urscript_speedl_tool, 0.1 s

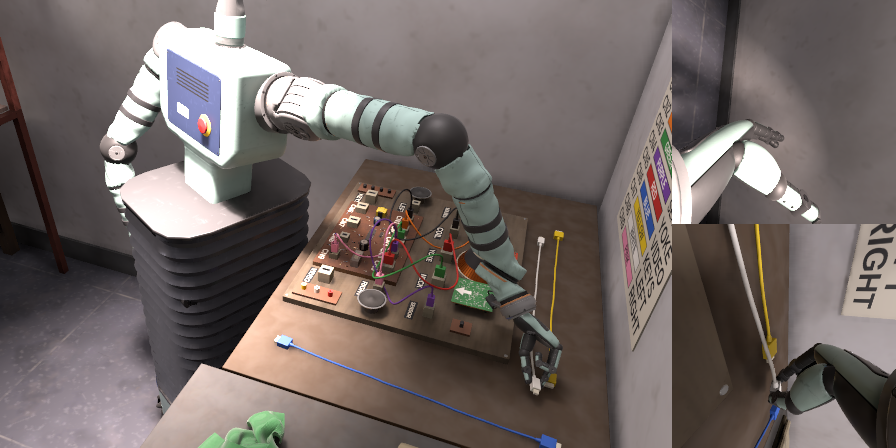R 390 782 671, -22 71 -67, 95 -1 -32, 2, tips 12 29 104, 16 51 107, 5 37 57. L -396 967 1445, 70 -34 62, 20 -74 -64, 81, tips 13 10 103, 18 -89 104, 3 -90 105. Base. Camera 1613, 2 56 82, 100 -4 0

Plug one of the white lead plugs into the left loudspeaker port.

speedl(in_tool([-0.125, -0.054, -0.205, 0.20, 0.10, 0.25]), a=5) # right
rq_move(255) # right
set_thumb([0.000, 0.000, 0.000]) # right
set_index([0.000, 0.000, 0.000]) # right
set_middle([0.000, 0.000, 0.000]) # right
speedl(in_tool([0.002, -0.004, 0.000, 0.00, 0.00, 0.00]), a=5) # left
rq_move(0) # left
set_thumb([0.000, 0.000, 0.000]) # left
set_index([0.000, 0.000, 0.000]) # left
set_middle([0.000, 0.000, 0.000]) # left
set_base([0.000, 0.000, 0.00])
